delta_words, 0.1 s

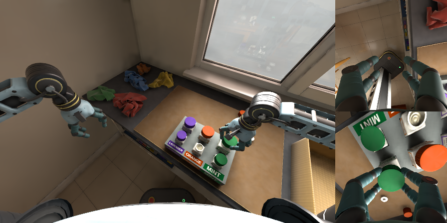R 272 458 209, 0 100 0, -51 0 86, 35, tips 20 -25 130, 19 27 131, -19 27 130, -19 -27 130. L -297 387 235, 0 100 0, 73 -1 68, 51, tips 19 34 131, 19 -34 131, -19 -34 131, -19 34 131. Base. Head 0 51. Camera 580, 0 78 63, 100 0 0

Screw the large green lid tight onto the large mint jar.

R left 2 down 7 tipnear 1 close 15t498519494i502466485m502467486r502534486 L right 0 open 1t500500500i500500500m500500500r500500500 B500500500
